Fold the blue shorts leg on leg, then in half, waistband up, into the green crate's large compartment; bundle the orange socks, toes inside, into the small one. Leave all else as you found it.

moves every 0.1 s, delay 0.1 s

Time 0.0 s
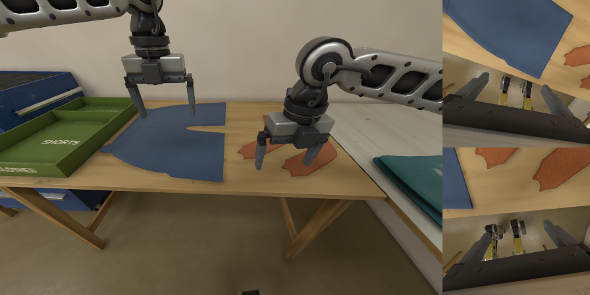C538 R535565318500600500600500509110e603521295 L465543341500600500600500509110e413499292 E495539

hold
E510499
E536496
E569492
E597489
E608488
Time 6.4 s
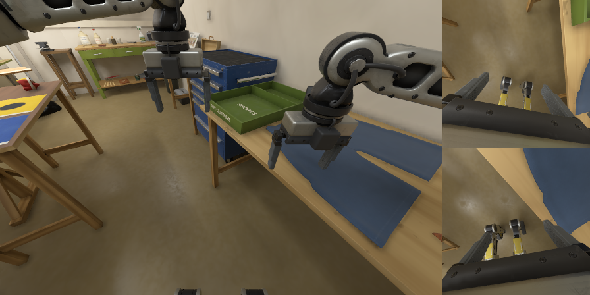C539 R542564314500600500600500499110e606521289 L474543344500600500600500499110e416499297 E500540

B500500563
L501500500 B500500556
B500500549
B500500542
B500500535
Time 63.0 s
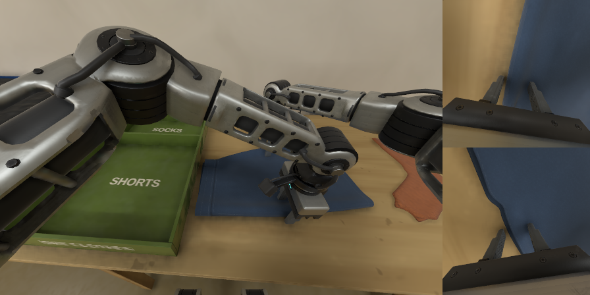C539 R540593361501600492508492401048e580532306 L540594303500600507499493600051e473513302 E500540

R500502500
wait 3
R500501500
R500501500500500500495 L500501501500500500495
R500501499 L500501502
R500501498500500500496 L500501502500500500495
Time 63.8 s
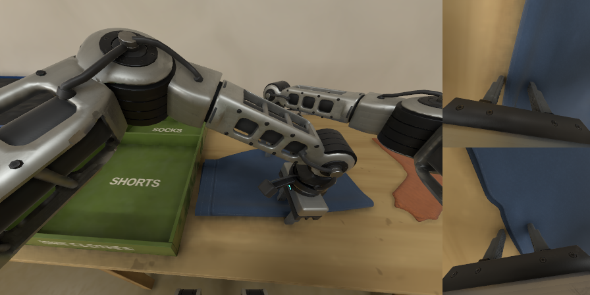C539 R540594361501600492508492401043e580532306 L540594303500600507499493600046e473513302 E500540

R501501498499500500500 L500501503501500500500
R501501498499500500495 L500501503501500500494
R500501498499500500500 L500501503501500500500
R500501498499500500496 L500501503501500500495
R500501498 L500501504
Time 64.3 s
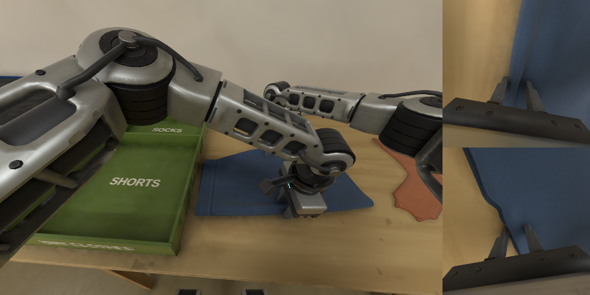C539 R541594360501600491508491401034e581532306 L540594304500600509499491600035e473513302 E500540

R500501498499500500495 L500501503501500500494
R501501497498500500500 L500501503502500500500
R500501497498500500494 L500502503502500500494
R500501497498500500500 L500502504502500500500
R500501497497500500496 L500502503502500500496e499503501
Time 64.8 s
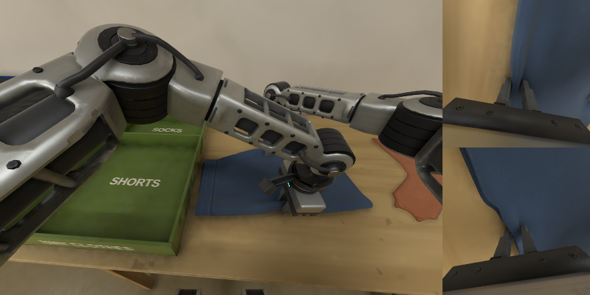C539 R541594358501599488508488401021e581532306 L540594306500599512499488599021e473512302 E500540

R500501497 L500501503502500500500
R500501498498500500495 L500501503502500500495
R501501498 L500501503
R501501498500500500494 L500501503500500500493
R501501497500500500494 L500501504500500500493
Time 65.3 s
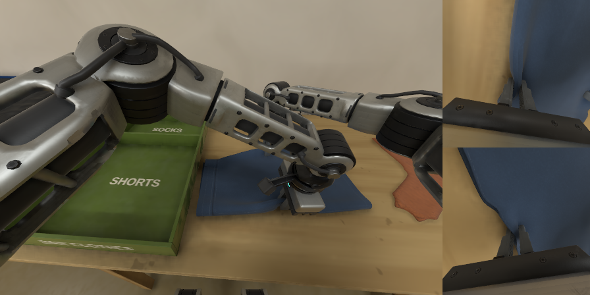C539 R541594357501599485508485402013e580532306 L540594307500599515499485599013e473512302 E500540

R501502497 L500501503
R501501498
L499501502
hold
hold
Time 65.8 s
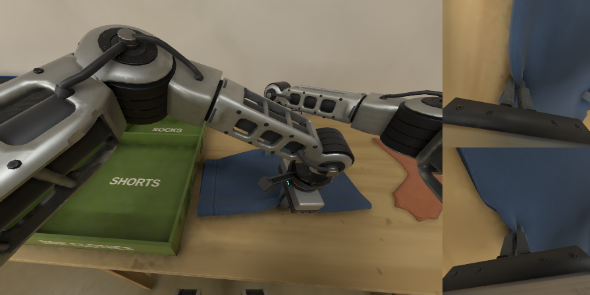C539 R541594356501599485508485402006e581532305 L540594308500599515499485599008e473512302 E500540

L500501501
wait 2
R500498500 L500497501
R500494500 L500494501
R500490500501500500500 L500490500
R500487500 L500488499
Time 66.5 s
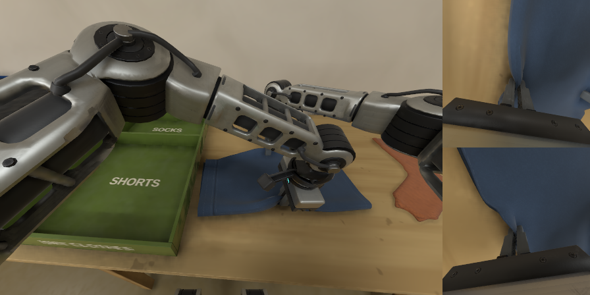C539 R541592356501599485508485402005e581531305 L540592308500599515499485599008e473512302 E500540

R500485500 L500486500
R500484500 L500484500
R500483500500500500495 L500483500
R500482500 L500482500
R500481500 L501481500
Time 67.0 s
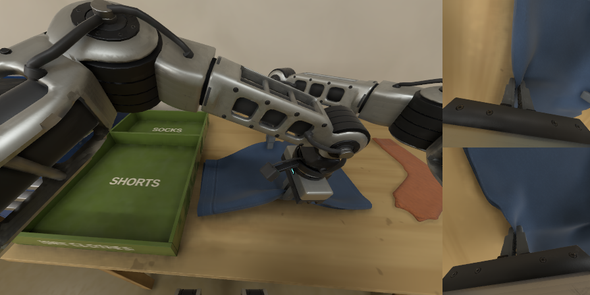C539 R541584356501599486508486401004e582528305 L540584308500599515499485599008e471508301 E500540

R500480500 L500481500
R500480501 L500480500
R500481500 L500480500
R499481500 L500481500
R500481500 L500482500
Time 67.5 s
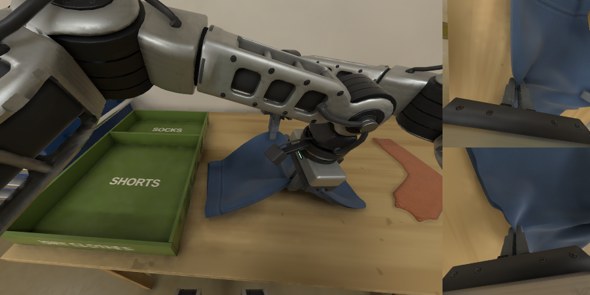C539 R541574356501599486508486401004e582523304 L540574308500599515499485599008e470503300 E500540

R500482500 L500483500
R500484500 L500484500
R499486500 L500485500
R499487500 L500487500
R500488500 L500489500
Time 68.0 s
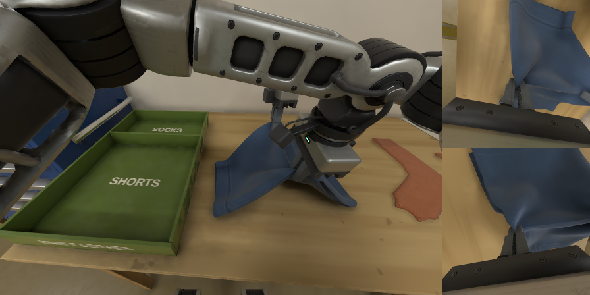C539 R541565356501599486508485401004e580519304 L540565308500599515499485599008e468500299 E500540

R500491500 L500491500
R500495500 L500494500
hold
hold
hold
hold
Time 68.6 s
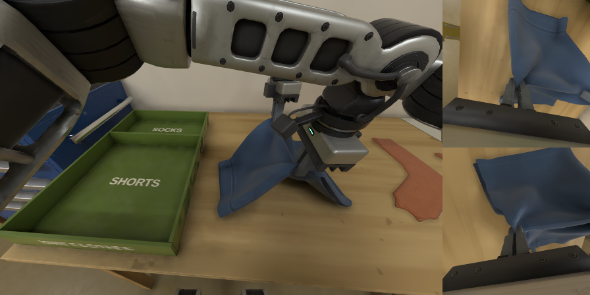C539 R541562356501599486508485401004e580517304 L540561308500599515499485599008e468498298 E500540

hold
L500500499
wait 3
R500498500 L500499500
R500494500e499491500 L500495500e500494500
R500488500e499485500 L500488500e500487500
R500482500e500481500 L500483499e500482500
R500479500e499480500 L500479499e500480500
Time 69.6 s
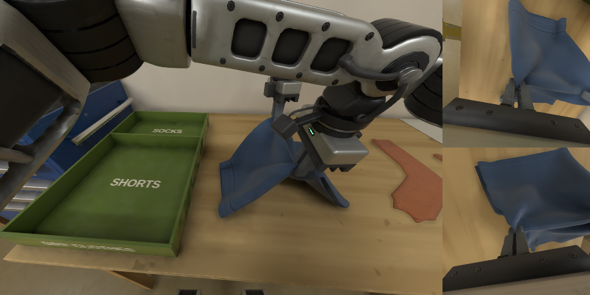C539 R541561356501599486508485401004e580516304 L540561308500599515499485599008e468498298 E500540

R500474500e499477500 L500474500e500478499
R500475499e499478500 L500475500e500478499
R500478499e499480500 L500478500e500479500
R500480500e499480500 L500480500e500480500
R500481501e499481500 L500480500e500481500
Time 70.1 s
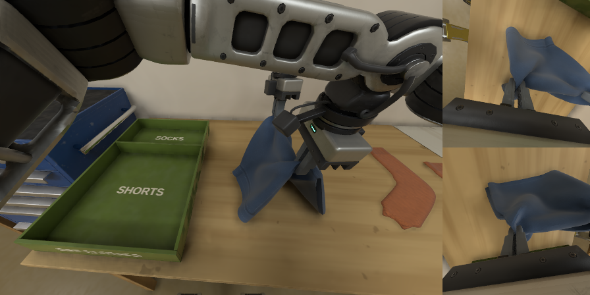C539 R541560356501599485508485401004e579516304 L540560308500599515499485599008e468498298 E500540

R500482500e499482500 L500481500e500481500
R500482500e500482500 L500482500e500482500
R500482500e500481500 L500482500e500482501
R500480500e499480500 L500480500e500480501
R500479500e499479500 L500479500e500479500
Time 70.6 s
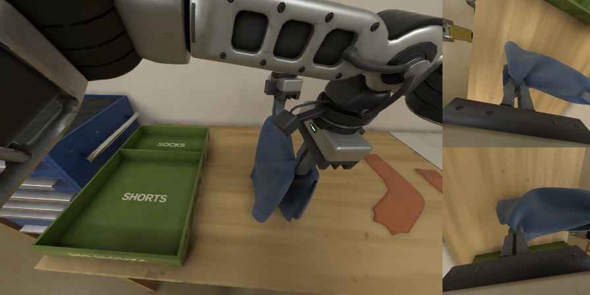C539 R541560356501599485508485401004e579516304 L540560308500599515499485599008e468498298 E500540

R500480500e499480500 L500480500e500480500
R500481500e499481500 L500481499e500481500
R500481500e499482500 L500481499e500481500
R500481500e500482500 L500481500e500481500
R500481500e500481500 L500481500e500481501
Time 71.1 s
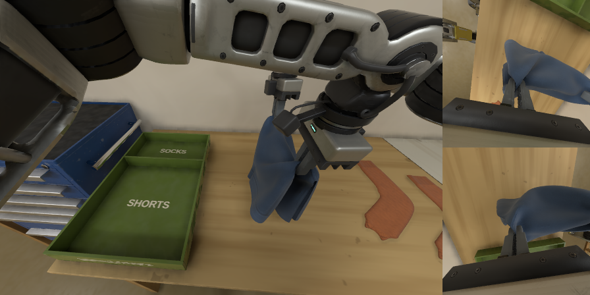C539 R541560356501599485508485401004e579516304 L540560308500599515499485599008e468497297 E500540

R500480500e500479500 L500480500e500480500
R500480500e500480500 L500481499e500480500
R500484499e500482500 L500484500e500481501
R500490499e501487501 L500490500e501486501
hold
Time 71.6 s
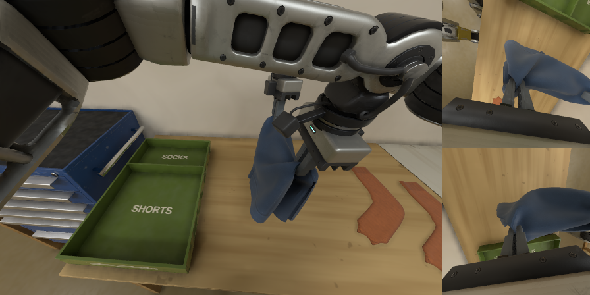C539 R541560356501599486508485401004e580516304 L540561308500599515499485599008e468498298 E500540

hold
hold
hold
hold
hold
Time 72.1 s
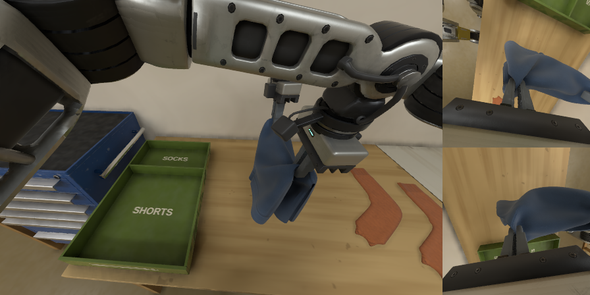C539 R541562356501599485508485401004e580517304 L540562308500599515499485599008e468498298 E500540

hold
hold
hold
hold
hold
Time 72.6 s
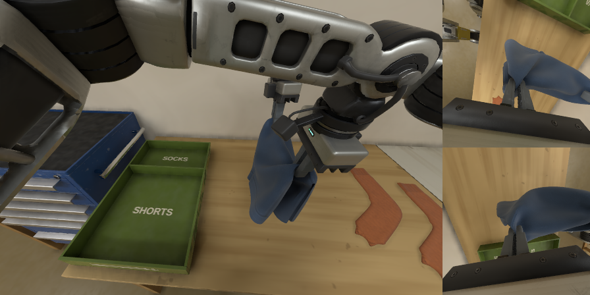C539 R541562356501599485508485401004e580517304 L540562308500599515499485599008e468498298 E500540

hold
hold
hold
hold
hold
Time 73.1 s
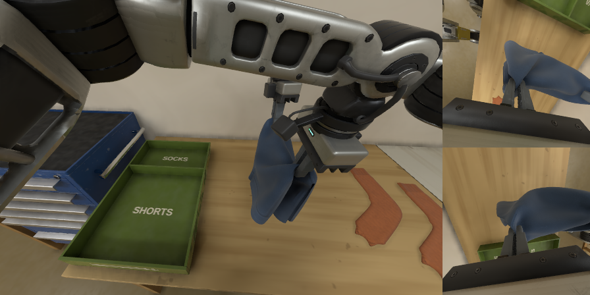C539 R541562356501599485508485401004e580517304 L540562308500599515499485599008e468498298 E500540

hold
hold
hold
hold
hold
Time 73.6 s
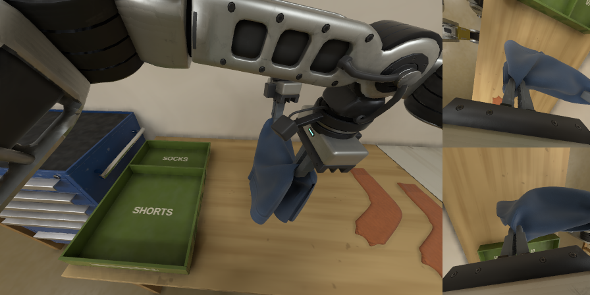C539 R541562356501599485508485401004e580517304 L540562308500599515499485599008e468498298 E500540

hold
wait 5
B499500502
B499500514
B500500531
R498499501 L498499500 B500500548
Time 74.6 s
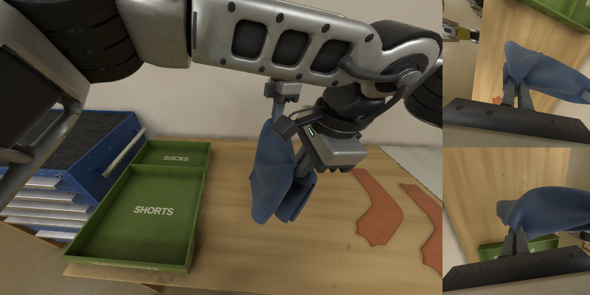C539 R541562356501599485508485401004e580517304 L540562308500599515499485599008e468498298 E500540

R497500501 B500500557
B500500558
B500500549
B500500534
B500500515
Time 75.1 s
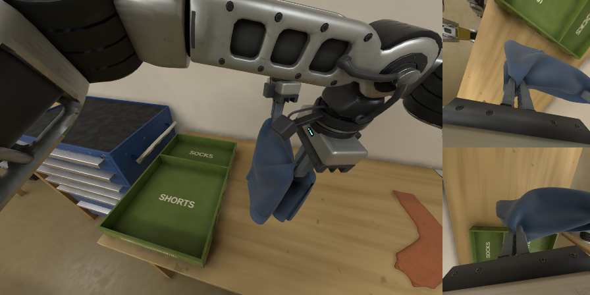C539 R540562356501599485508485401004e578517305 L540562308500599515499485599008e467498297 E500540

R502499500
B500500500
L501500500 B500500503
B500500506
B500500507
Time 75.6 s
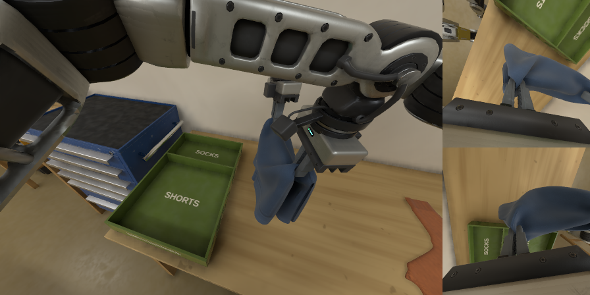C539 R541561356501599485508485401004e580517304 L540562308500599515499485599008e468498298 E500540

B500500508
B500500509
B500500511
B500500512
B500500514
